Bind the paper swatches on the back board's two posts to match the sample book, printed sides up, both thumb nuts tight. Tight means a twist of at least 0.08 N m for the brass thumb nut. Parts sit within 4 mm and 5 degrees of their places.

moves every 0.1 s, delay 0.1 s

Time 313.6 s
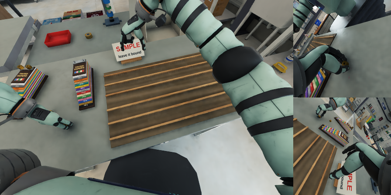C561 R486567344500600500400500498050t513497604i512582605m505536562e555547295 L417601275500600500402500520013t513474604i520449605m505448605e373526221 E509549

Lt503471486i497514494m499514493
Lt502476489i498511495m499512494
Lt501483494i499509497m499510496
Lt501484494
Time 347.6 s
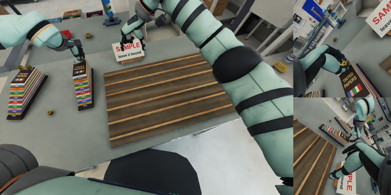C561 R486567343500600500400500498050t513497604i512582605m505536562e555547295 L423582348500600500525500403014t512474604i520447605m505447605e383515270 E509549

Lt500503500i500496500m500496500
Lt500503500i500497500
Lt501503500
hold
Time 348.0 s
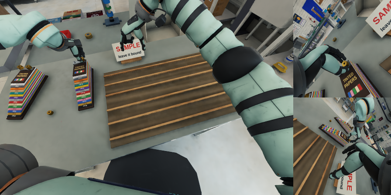C561 R486567343500600500400500498050t513497604i512582605m505536562e555547295 L423582348500600500525500403022t512478604i520444605m505443605e383515270 E509549

Li500499501m501500500
hold
L501498499500499500500
L501494499500494500500
L501490499500485500500e509492509
L501491499500469500500e519487520
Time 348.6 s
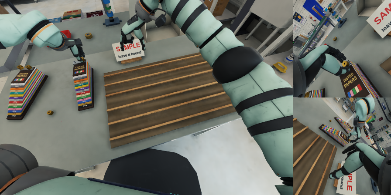C561 R486567343500600500400500498050t513497604i512582605m505536562e555547295 L423580348500600500532500405023t512478604i520443606m506443605e385513271 E509549

L501493499500455500500e529486531
L502495499500448501500
L502497499500447501500
L502498499500447501500
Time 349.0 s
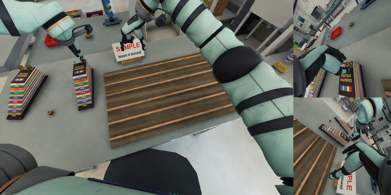C561 R486567343500600500400500498050t513497604i512582605m505536562e554547295 L423578348501600500585499448023t512478604i520443606m506443605e398508284 E509549

L501498499499447501500
L501498499499448501500
L501498499500447501500
L501499499500447500500
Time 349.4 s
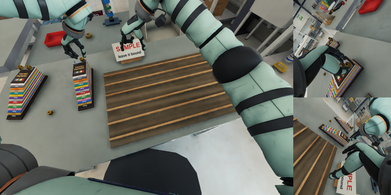C561 R486567343500600500400500498050t513497604i512582605m505536562e554547295 L423578348500600499597500526023t512478604i520443606m506443605e411509295 E509549

L501499499500448500500
L500499499500449501500
L500499499500449501500
L500498499500448500500
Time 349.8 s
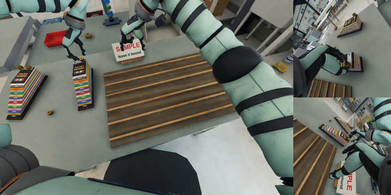C561 R486567343500600500400500498050t513497604i512582605m505536562e554547295 L423578349500600500547500588023t512478604i520443606m506443605e417516301 E509549

L500498498501448500500
L500499498501449500500
L500499497500448500500
L500499497500448500500
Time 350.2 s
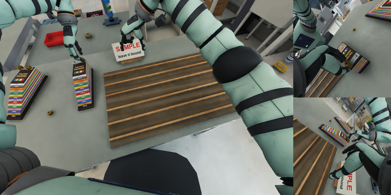C561 R486567343500600500400500498050t513497604i512582605m505536562e554547295 L423578349500600500468500595023t512478604i520443606m506443605e409524300 E509549

L499499497501448500500
L500498497501448499500
L501498497501448499500
L501498497502447500500
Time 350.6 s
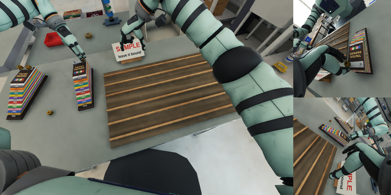C561 R486567343500600500400500498050t513497604i512582605m505536562e555547295 L422579349499600499414500552023t512478604i520443606m506443605e396528291 E509549

L501497498502447500500
L501496498502448499500
L502497498502448499500
L502498498502449499500
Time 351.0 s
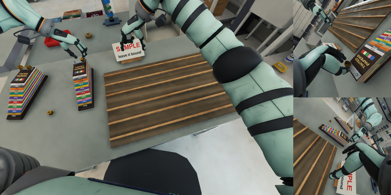C561 R486567343500600500400500498050t513497604i512582605m505536562e555547295 L422579348498600499407498463023t512478604i520443606m506443605e380525271 E509549

L503498498502452500500
L503497498502470500500
L503497498502490499500
hold
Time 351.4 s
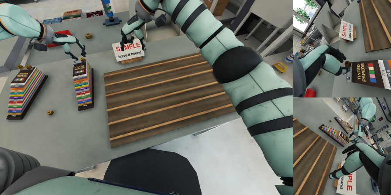C561 R486567343500600500400500498050t513497604i512582605m505536562e555547295 L422578348500600499441499419023t512478604i520443606m506443605e378523264 E509549

L501498499
Lt500498500i500503500m500502500
L503500499t500495500i500506500m500505500
L504503499i500506500
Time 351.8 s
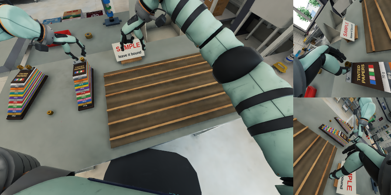C561 R486567343500600500400500498050t513497604i512582605m505536562e555547295 L423579348500600500441500419021t513478604i520444606m506444605e378523264 E509549

L503505499t500496500m500504500
L502505499t500497499i500503499
L501503498t501494498i500503499m499502499
Lt501491498i499504499m499503499
